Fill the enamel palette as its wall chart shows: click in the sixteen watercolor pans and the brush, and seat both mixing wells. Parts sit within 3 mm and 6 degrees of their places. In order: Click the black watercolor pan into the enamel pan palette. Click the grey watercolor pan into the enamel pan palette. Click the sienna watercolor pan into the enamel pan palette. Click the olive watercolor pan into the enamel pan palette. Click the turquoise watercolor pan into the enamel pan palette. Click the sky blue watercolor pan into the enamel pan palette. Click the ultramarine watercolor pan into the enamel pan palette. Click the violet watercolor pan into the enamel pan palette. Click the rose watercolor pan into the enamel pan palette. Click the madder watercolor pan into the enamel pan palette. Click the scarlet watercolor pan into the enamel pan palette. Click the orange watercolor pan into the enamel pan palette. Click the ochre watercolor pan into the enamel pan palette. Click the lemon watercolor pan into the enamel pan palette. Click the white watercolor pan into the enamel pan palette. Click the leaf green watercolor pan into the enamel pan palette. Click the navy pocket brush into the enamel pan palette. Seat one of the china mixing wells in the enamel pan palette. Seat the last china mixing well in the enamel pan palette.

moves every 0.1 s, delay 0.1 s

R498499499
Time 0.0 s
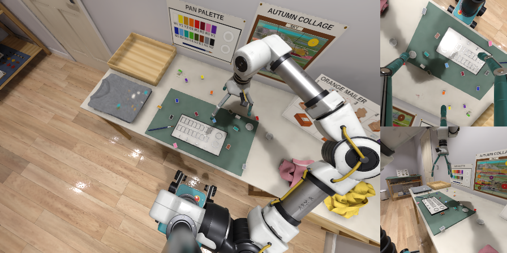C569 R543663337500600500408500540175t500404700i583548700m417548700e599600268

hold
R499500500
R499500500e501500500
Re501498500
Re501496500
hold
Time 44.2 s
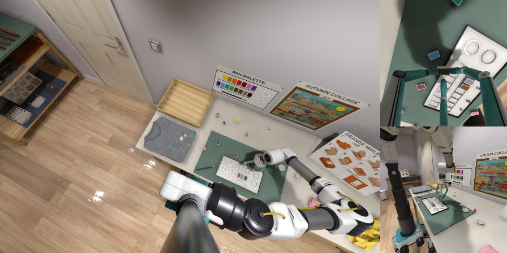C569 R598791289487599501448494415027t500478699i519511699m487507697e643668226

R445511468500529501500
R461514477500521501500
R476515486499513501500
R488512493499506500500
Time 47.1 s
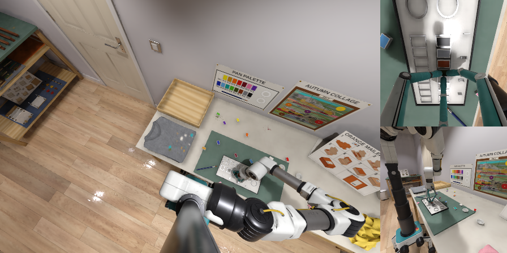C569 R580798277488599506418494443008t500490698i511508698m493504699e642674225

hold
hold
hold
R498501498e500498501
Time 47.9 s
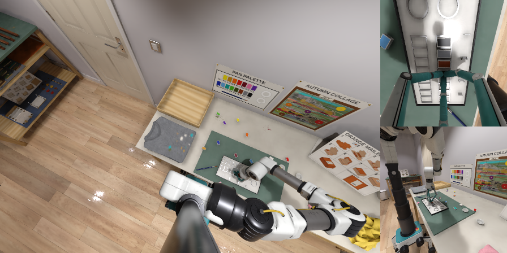C569 R580797276488599506419493442001t500492697i506503697m495502698e642673224

R532484503500479500500t500495502i506504502m492505502
R548487506500470500500t500493501i507504501m492505501
R559490506500463500500t500491500i508505500m491505500
R565494507500459500500t500485500i513508500m487507500
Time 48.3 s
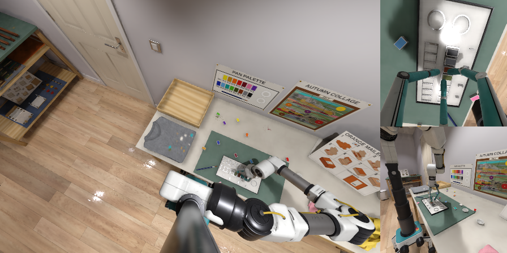C569 R591792278487599502436493423025t500481700i516509700m484509700e643666218

R567496507500457500500m490506500
R568498507500457500500
R568499507500456500500e501495503
R568501507500457500500e501498507
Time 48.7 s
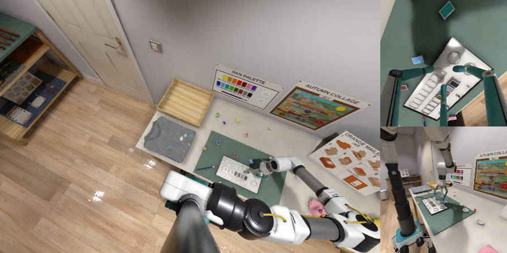C569 R611791279487599496473493404051t500468700i528516700m472516700e643664216

R565503507500458500500e501501512
R556507506500464499500e501503515
R544510505500471499500e500507514
R528512503501481499500e500506512
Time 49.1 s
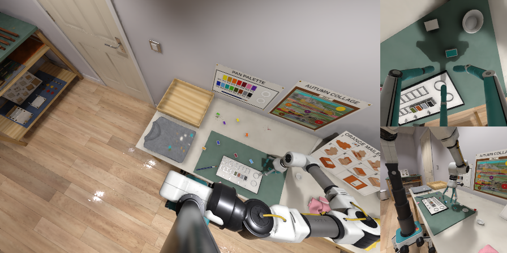C569 R636793282490599490525493403052t500468700i528516700m472516700e643664221

R514512501e499507508
R505508499
hold
hold
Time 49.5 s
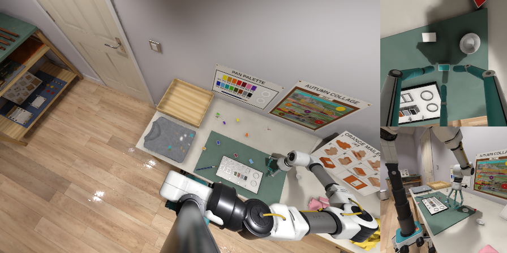C569 R641797282491599489536493407052t500468700i528516700m472516700e643666223

hold
hold
R498503499
R498508498t500502500i498499500m502499500
R498511498t500505499i495497499m506496499
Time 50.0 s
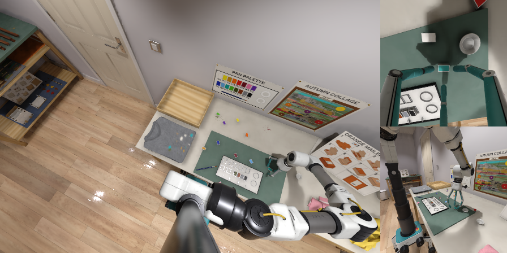C569 R641798282492599489536493407052t500468700i528516700m472516700e643666223

R498510498500499500500t500503500i498499500m502499500
R498507499t500506500i495497500m505497500
R498504499t500510500i492495500m504498500
Rt500505500i491495500m504497500
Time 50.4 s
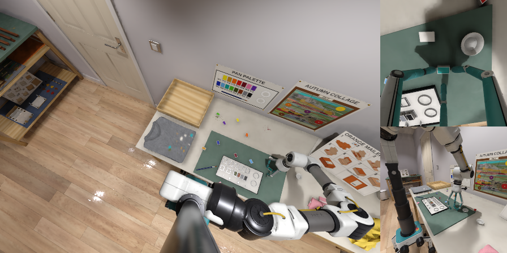C569 R641801282491599489537493407043t500473700i524514699m476514700e643668224

Ri500500501m504497500
Rt500499500i502500500m504498500
Rt500502500i497498499m501500500
Rt500507498i491494497m505497498
